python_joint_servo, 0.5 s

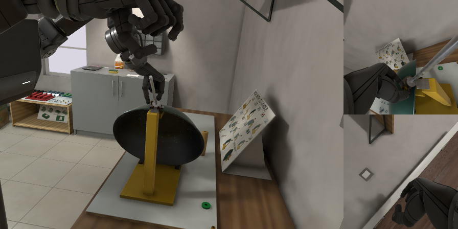R joints 73 59 -42 114 40 -69 45, 601 -283 508, 64 0 -77, 77 0 64, 10, tips 14 23 90, 14 56 92, 5 36 62, -9 34 55, -18 33 50. L joints 133 17 -130 110 89 -73 122, 508 99 318, -1 -1 -100, -79 -62 1, 6, tips 12 -26 105, 13 -52 105, 6 -37 59, -8 -35 53, -18 -33 47. Torso joints 787. Base. Camera 661 -631 538, -12 94 -33, 99 15 8
right.servo_j([1.276, 1.038, -0.726, 1.983, 0.698, -1.199, 0.780])
right.gripper.move(0.010)
right.move_thumb(0.014, 0.023, 0.090)
right.move_index(0.014, 0.056, 0.092)
right.move_middle(0.005, 0.036, 0.062)
right.move_ring(-0.009, 0.034, 0.055)
right.move_little(-0.018, 0.033, 0.050)
left.servo_j([2.320, 0.297, -2.276, 1.926, 1.556, -1.277, 2.124])
left.gripper.move(0.006)
left.move_thumb(0.012, -0.026, 0.105)
left.move_index(0.013, -0.052, 0.105)
left.move_middle(0.006, -0.037, 0.059)
left.move_ring(-0.008, -0.035, 0.053)
left.move_little(-0.018, -0.033, 0.047)
torso.move(0.787)
base.move(0.000, 0.000, 0.000)

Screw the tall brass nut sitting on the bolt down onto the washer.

right.servo_j([1.276, 1.039, -0.725, 1.983, 0.700, -1.198, 0.779])
right.move_middle(0.005, 0.036, 0.061)
right.move_little(-0.018, 0.033, 0.049)
left.servo_j([2.328, 0.192, -2.308, 1.822, 1.722, -1.365, 2.282])
left.move_thumb(0.012, -0.027, 0.104)
left.move_middle(0.005, -0.037, 0.061)
left.move_ring(-0.008, -0.035, 0.054)
left.move_little(-0.018, -0.033, 0.049)
